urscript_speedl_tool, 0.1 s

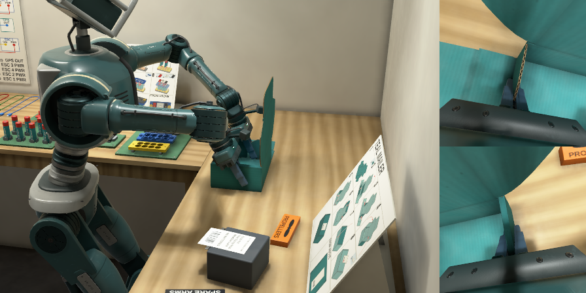R 71 746 1530, 49 87 -10, -20 0 -98, 8. L 112 761 1759, 42 90 -8, -19 0 -98, 3. Base. Camera 779, 0 38 92, 100 0 0

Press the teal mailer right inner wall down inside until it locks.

speedl(in_tool([0.000, 0.000, 0.000, 0.00, 0.00, 0.00]), a=5) # right
rq_move(245) # right
speedl(in_tool([0.000, 0.000, 0.000, 0.00, 0.00, 0.00]), a=5) # left
rq_move(254) # left
set_base([0.000, 0.000, 0.00])
